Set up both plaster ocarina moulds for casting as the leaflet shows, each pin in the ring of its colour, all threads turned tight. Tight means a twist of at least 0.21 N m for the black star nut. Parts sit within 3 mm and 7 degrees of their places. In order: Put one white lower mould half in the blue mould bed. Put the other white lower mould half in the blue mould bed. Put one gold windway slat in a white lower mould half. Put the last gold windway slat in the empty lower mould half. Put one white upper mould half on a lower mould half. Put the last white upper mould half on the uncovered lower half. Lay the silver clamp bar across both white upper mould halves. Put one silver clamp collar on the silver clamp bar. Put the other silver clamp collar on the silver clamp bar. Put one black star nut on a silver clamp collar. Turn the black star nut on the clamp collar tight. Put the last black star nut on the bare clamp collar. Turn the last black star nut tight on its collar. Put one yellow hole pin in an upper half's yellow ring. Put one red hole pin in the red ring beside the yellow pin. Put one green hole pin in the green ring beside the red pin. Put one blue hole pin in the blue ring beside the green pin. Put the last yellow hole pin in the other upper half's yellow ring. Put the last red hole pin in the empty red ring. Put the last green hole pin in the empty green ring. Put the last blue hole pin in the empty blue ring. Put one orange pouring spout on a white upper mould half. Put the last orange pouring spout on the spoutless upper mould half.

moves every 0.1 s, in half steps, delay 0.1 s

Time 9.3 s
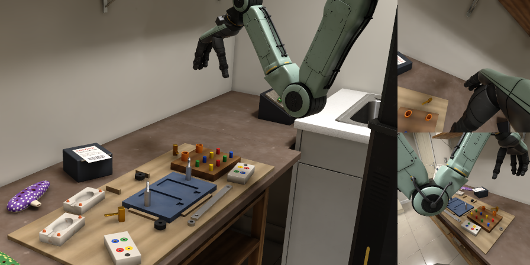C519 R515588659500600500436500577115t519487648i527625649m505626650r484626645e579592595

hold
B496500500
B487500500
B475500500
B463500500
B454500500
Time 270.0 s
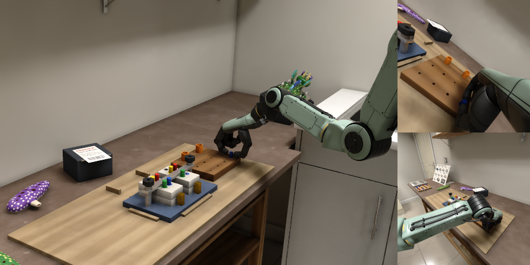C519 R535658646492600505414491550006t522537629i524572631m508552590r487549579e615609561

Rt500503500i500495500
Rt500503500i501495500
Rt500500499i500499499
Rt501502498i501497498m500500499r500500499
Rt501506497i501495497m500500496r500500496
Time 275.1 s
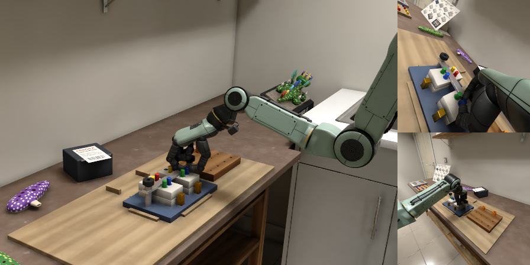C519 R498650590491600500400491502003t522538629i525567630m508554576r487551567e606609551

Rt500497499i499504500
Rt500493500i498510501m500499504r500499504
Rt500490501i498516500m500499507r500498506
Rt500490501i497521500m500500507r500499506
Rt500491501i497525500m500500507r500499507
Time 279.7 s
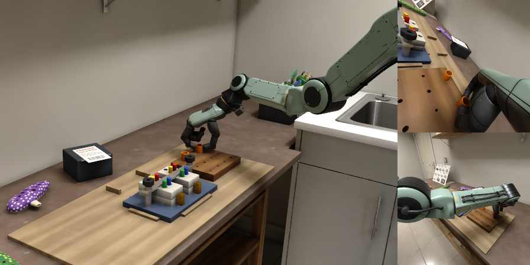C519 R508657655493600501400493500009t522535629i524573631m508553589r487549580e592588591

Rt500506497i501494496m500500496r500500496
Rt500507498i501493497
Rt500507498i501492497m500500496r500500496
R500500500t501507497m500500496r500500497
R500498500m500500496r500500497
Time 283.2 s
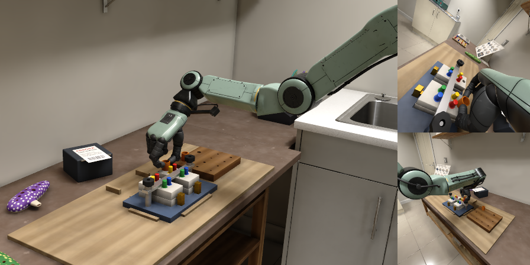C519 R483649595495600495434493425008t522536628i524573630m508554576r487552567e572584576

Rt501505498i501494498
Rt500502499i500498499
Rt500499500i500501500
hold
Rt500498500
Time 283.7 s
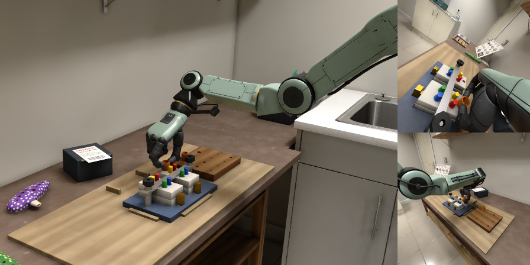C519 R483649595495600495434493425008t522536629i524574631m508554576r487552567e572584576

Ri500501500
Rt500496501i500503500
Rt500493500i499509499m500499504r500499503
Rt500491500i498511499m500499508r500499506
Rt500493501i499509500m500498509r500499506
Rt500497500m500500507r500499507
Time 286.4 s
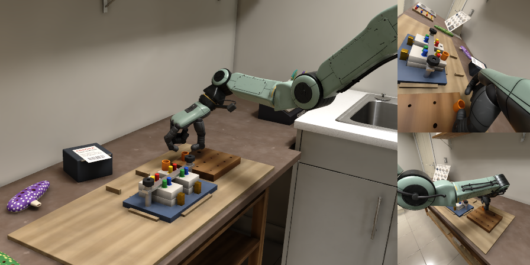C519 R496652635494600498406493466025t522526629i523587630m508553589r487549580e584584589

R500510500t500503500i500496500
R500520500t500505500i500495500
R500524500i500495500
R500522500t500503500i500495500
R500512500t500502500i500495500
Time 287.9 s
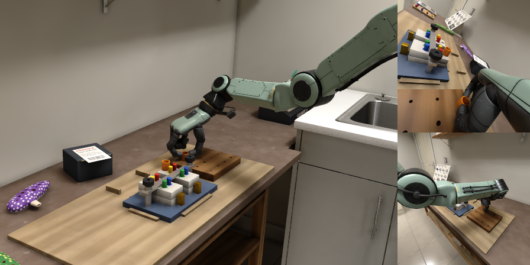C519 R496657635493600498406493466008t523536628i524573630m508553586r487549576e583583590

Rt500507498m500500496r500500497
R500498500m500500496r500500497
R500484500m500500496r500501497
R500466496t500507497m500500496r500501497
R494446485500496500500
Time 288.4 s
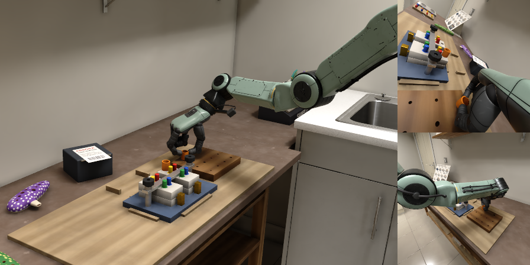C519 R496655635493600498406493466008t523536629i524573631m508553580r487549572e583584589

R486434467500492500500m500501497r500501497
R476438444498486498500
R465452423498482498500
R460464412500478500500r500502498
R459476408500476500500
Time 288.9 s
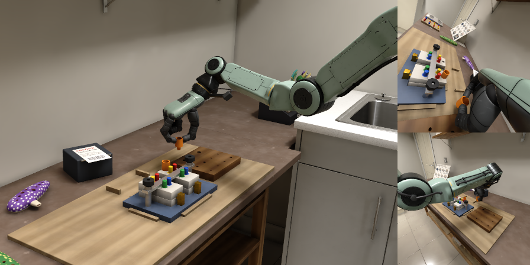C519 R490640621493600497411493455008t522536629i524572631m508554576r487550568e582587583

R459484408498478500500
R459490408498478500500
R459496406498476500500
R459502406498476500500
R461508408500478500500
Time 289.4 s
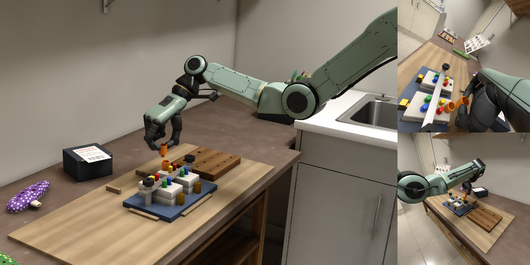C519 R479637595494600496423493436008t522536629i524572631m508554576r487552567e575587575

R464516412500480500500
R470526431498484500500
R481532454498488500500
R490526479
R497518494
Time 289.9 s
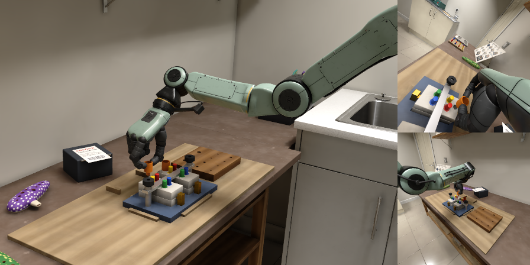C519 R471643576496600495434493425008t522536629i524572631m508554576r487552567e567583568

R502512500
R502508500
R500508502
R500508502
hold
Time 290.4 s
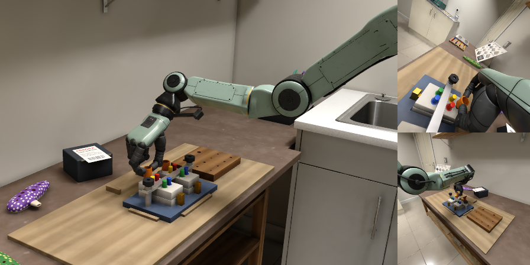C519 R471646576495600495434493425008t522536629i524572631m508554576r487552567e567583568

R500502500
hold
hold
R500508500
R500516500
R500512500
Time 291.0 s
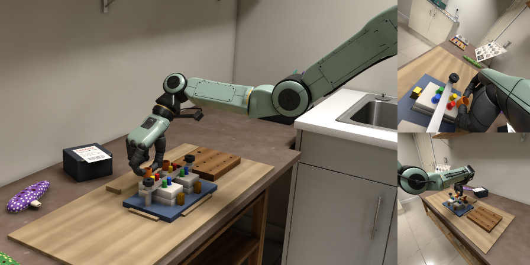C519 R471647576495600495434493425008t522536629i524572631m508554576r487552567e566583568

hold
hold
Rt500503498i501496498
Rt501500500i500499500
Rt500499500i500501500
hold
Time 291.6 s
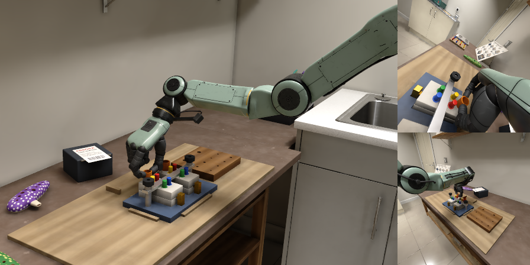C519 R471649576495600495434493425008t523536628i524573631m508554576r487552567e566583568

Rt500499500i500501500
Rt500498500i500501500
Rt500494502i499505500m500500501r500500501
Rt500490501i499511499m500499506r500498505
Rt499489501i498512499m500498509r500496508
Rt499493499i499509500m500498509r500497508
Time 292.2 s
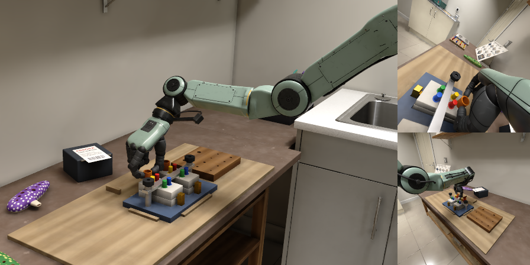C519 R471649576495600495434493425018t523529630i523579631m508554578r487552568e566583568

Rt499498499m499500507r500499507
Rt500501499r500500505
R500492500m500501503
R500482500
R502468500500506500500
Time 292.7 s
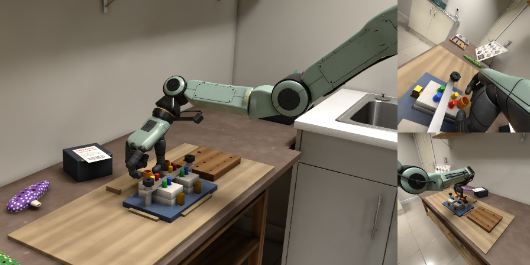C519 R471648576495600495434493425027t522524629i522588631m508553588r487549579e566583568

R506456499502520498500
R510448501502530498500
R514444500502536498500
R514442502502540496500
R514442502502544496500
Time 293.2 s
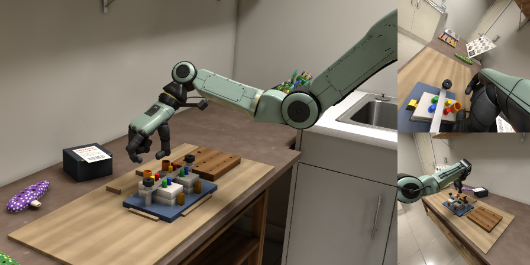C519 R473636576495600497420494440027t522524629i522588631m508553589r487549579e574591564

R514438502502550496500
R516438500502552496500
R516440502502552496500
R514454502500546496500
R508472503500534496500
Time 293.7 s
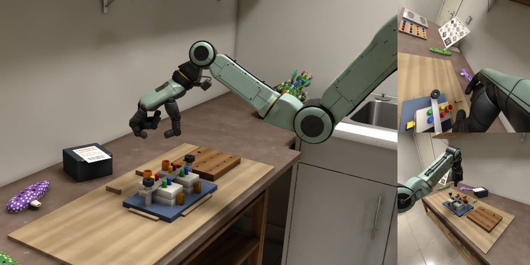C519 R477619577498600500401498484027t522524629i522588631m508553589r487549579e580597557

R504488502502520496500
hold
hold
R502500500500500500500
hold
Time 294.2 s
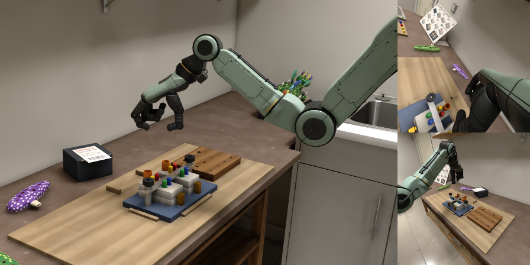C519 R479615577500600500400500501027t522524629i522588631m508553589r487549579e580597555

hold
hold
hold
hold
hold
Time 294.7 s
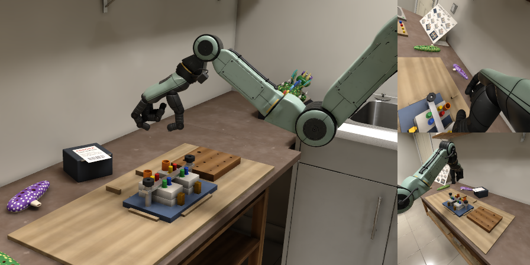C519 R479615577500600500400500501027t522524629i522588631m508553589r487549579e581598555

hold
hold
hold
hold
hold
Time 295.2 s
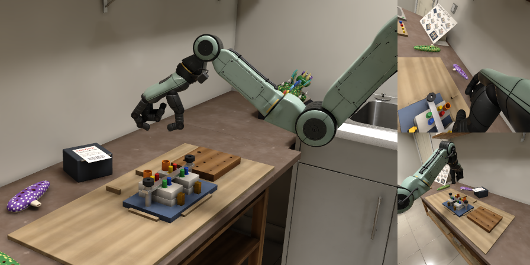C519 R479615577500600500400500501027t522524629i522588631m508553589r487549579e581598555

done
